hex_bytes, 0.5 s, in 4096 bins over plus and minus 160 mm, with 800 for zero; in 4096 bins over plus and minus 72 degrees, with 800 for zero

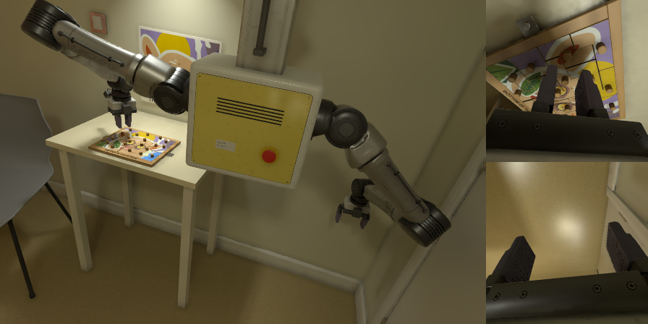R 565 753 947, 0 100 0, 98 0 -21, 94. L -420 513 1109, 0 100 0, 75 0 66, 26. Base. Camera 1340, 7 49 87, 99 -14 0

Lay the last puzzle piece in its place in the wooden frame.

80080080080080080000051084A4638008008005D1800800800
